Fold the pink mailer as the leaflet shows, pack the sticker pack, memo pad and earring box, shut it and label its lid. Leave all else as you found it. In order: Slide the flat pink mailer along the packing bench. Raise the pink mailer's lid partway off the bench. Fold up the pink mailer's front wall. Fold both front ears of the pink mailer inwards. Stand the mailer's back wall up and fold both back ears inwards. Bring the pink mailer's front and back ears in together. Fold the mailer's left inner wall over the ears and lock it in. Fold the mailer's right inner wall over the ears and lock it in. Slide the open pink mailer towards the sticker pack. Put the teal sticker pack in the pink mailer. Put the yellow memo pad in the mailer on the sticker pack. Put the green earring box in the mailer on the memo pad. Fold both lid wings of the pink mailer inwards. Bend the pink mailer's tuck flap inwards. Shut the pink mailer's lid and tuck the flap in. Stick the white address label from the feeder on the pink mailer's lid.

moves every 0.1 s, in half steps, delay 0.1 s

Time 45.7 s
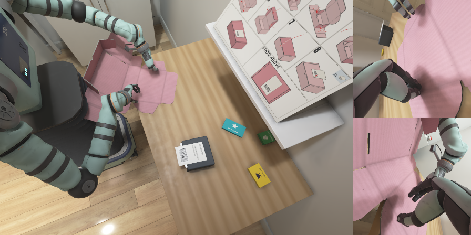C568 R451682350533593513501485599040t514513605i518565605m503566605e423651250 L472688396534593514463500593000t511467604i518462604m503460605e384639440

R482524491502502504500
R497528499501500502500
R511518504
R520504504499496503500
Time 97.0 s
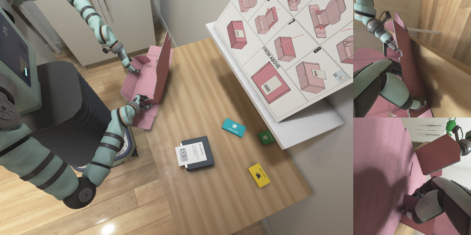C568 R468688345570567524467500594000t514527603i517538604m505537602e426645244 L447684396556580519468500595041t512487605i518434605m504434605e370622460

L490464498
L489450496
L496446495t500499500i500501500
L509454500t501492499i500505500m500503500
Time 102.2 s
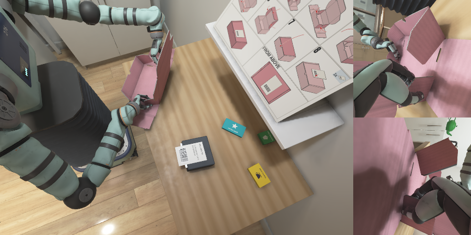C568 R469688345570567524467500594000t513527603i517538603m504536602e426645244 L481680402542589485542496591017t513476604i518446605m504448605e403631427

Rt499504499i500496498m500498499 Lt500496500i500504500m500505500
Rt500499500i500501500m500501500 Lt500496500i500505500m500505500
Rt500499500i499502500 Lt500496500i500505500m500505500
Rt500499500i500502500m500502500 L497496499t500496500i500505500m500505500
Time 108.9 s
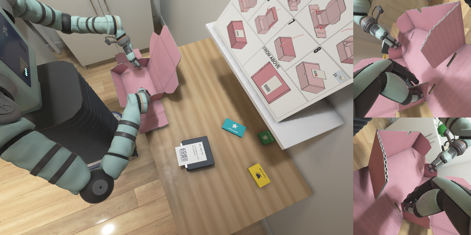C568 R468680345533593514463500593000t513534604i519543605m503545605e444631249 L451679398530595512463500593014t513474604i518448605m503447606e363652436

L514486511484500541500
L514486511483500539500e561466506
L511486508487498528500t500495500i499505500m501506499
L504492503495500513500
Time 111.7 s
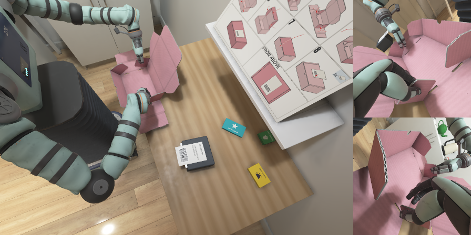C568 R468680345533593514463500593027t513520604i519559605m503559605e444632249 L454676400498600499463500593000t513467604i517457605m506456605e379642440

hold
hold
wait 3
R495484498
R489464496
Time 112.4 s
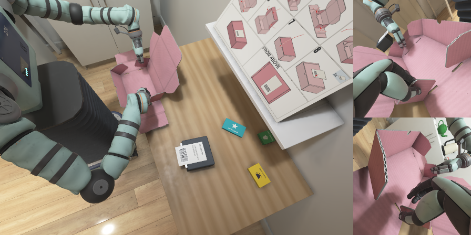C568 R468679345533593514463500593030t513518604i518560605m503560605e444632249 L454676400498600499463500593000t513467604i517457605m506456605e379642440

R481450487503506501500t500506500i500496500m500495500 L495498498502500495500
R471446472506514504500 L489500496505500487500
R459462451512524507500i500496500 L484502494508500480500
R449490431519538511500t500505500i500496500m500495500e417506420 L483504493509500478500
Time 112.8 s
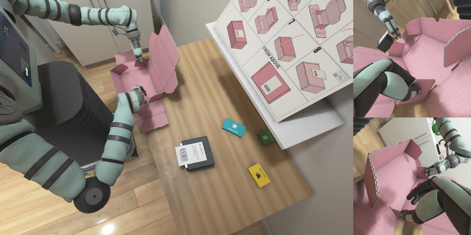C568 R463669340532593514470496595022t513523604i518557605m503556605e443627243 L453677399504600502463500593000t513467604i517457605m506456605e377643440

R447512421522546514500i500496500e385516413 L483506493508500476500
R446520419525546515500t500499500i500499500m501500500e371512420 L486506494510500475500
R455528433520538510500t501506498i500496499m501498499 L487508495511500477500t505475487m498509494
R471544458512524506500t501509497i499494498m500497499 L485510496509500478500
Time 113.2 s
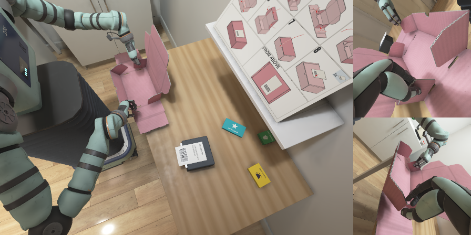C568 R452672324528594520503478597016t513525604i518554605m503553605e421628225 L450678398523597509463500593000t513467604i517457605m506456605e368649439

R490538494505518506500t500507498i500496499m500497499 L489506496507500481500
R507514528502520508500 L496502500m502506497
R513494551501526511500t500502500i500499500
R512482563501538515500t501504499i500498499m500499500
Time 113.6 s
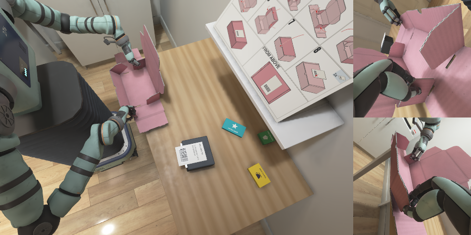C568 R451678325526594520521474594006t513532603i518550604m504551604e408636225 L449679398532594513462500593000t513466604i517457606m502457604e361652437

R502480565500546518500t501505499i500497499
R488486568500548518500t501505499i500496500m500498500
R477494564499548516500t500492502i500503502m500501501 Lt504476488m501507496
R469500555497552517500t502492502
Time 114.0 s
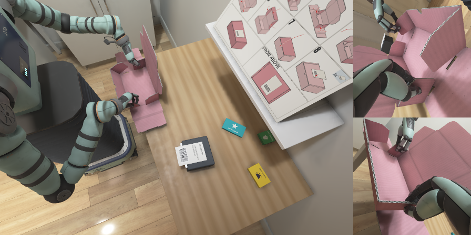C568 R451676339518598512555479581006t510532603i518547604m504553605e402657247 L449679398532594513462500593000t514466604i517457606m503457605e361652437

R463506544496552515500t504493502e429540616
R463510533495548513500e434522594
R480498514496524506500t503498501i500501500
R510476489502486495500t504500500
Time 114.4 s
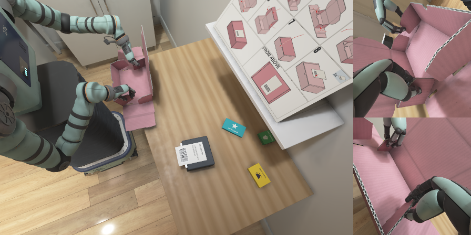C568 R443677347510599505582489557015t510524605i518551605m504552605e387666272 L449679398532594513462500593000t514466604i517457606m504457604e361652437

R529454468505470491500t504502500i500501500
R535444457501478493500t501503499
R529450464497482490500t499497499i500506500m500506500
R520468477493478486500t498491499i500511500m500511500 Lt502476488i499518491
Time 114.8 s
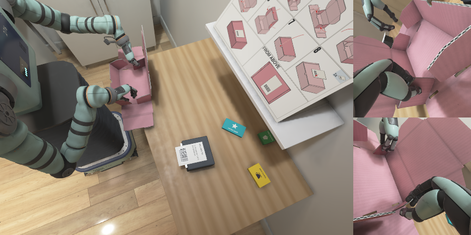C568 R450667341515599508570484569015t514525605i518552605m504552605e394665267 L449679398532594513462500593000t514466604i517457606m504457604e361652437

R513486489490470478500t499488500i500513500m500513500
R511500499488462470500
R508508503487458468500t500495500
R506510504487456468500
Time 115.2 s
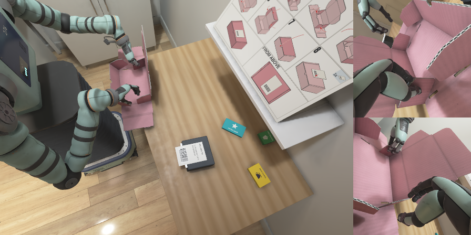C568 R454665339532595506547479586038t513514605i518565605m504565605e403661257 L449679398532594513462500593000t514466604i517457606m504457604e361652437

R506510504487456468500
R506508504487456468500
R506508504487456468500
R506510504487456468500
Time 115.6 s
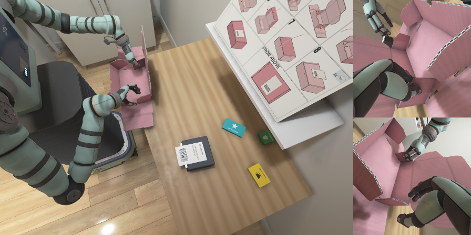C568 R456667340552585510510482598040t513513604i518566605m504566605e413653246 L449679398532594513462500593000t514466604i517457606m504457604e361652437

R508510503487456468500
R508510503487458468500
R507516501489462472500
R504526500491470477500
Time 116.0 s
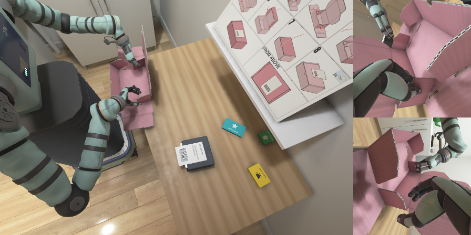C568 R459670342566572522475494597040t513513604i518566605m504566605e422643239 L449679398532594513462500593000t514466604i517457606m504457604e361652437

R503524501493480486500
R500510500
hold
hold
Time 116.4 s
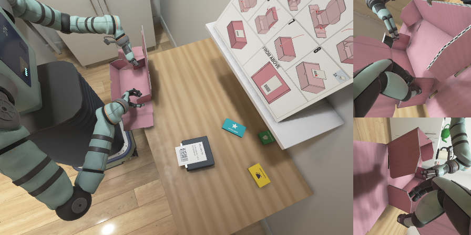C568 R459674342569567527463500593040t513513604i518566605m504566605e426639237 L449679398532594513462500593000t514466604i517457606m504457604e361652437

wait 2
R479504501500508500500 Lt501476488m500506498
R461510501500514500500
R455512499502518499500
R457512498502518499500
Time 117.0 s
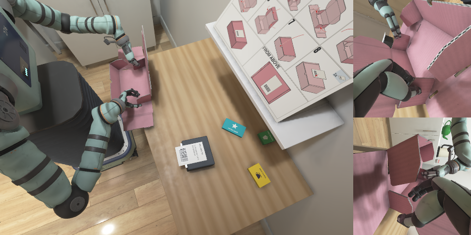C568 R455676342570567523468500595040t513513604i518566605m504566605e421644238 L449679398532594513462500593000t513466604i517457606m504457605e361652437

R465514497500516500500
R475516499500512500500
R487520502
R499520503
